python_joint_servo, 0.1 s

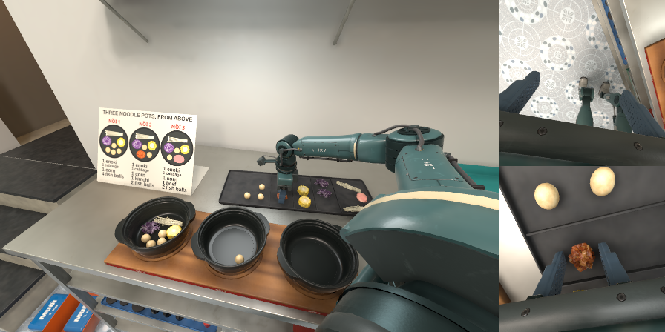R joints 76 71 -96 82 -92 70 -34, 450 -481 17, 2 0 -100, 70 -71 1, 46. L joints 105 47 -95 87 -80 97 -139, 508 259 242, 0 0 -100, 0 -100 0, 110. Torso joints 380. Base. Head -38 35. Camera 99 -54 526, 65 -51 -57, -62 -79 0
right.servo_j([1.332, 1.242, -1.675, 1.427, -1.607, 1.218, -0.585])
right.gripper.move(0.046)
left.servo_j([1.830, 0.812, -1.651, 1.527, -1.397, 1.686, -2.424])
left.gripper.move(0.110)
torso.move(0.380)
base.move(0.000, 0.000, 0.000)
head.move(-0.665, 0.609)

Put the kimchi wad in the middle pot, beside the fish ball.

right.servo_j([1.332, 1.242, -1.675, 1.429, -1.607, 1.218, -0.588])
